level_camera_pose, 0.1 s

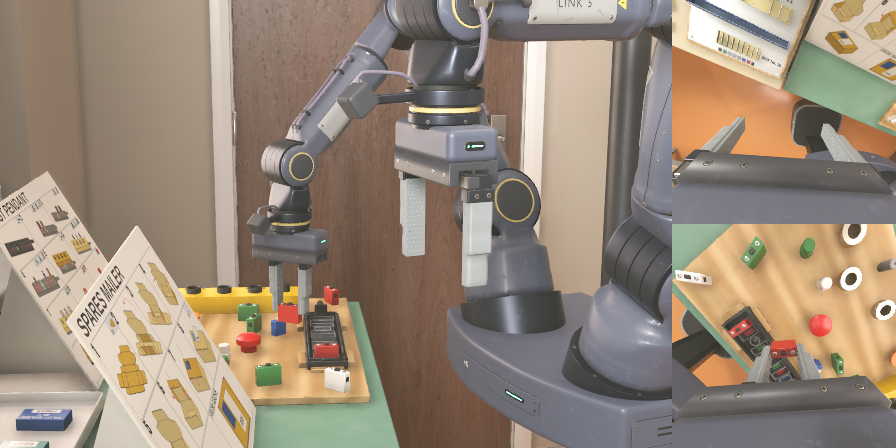R -73 431 1469, -1 100 -1, -91 0 42, 35. L 95 205 852, 0 100 0, -36 0 93, 110. Base. Camera 523, 0 20 98, 100 0 0
R482608617499600499409500542035 L524551463500600500464500593110 B500500500

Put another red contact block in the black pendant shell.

R491608611500600499401500511000
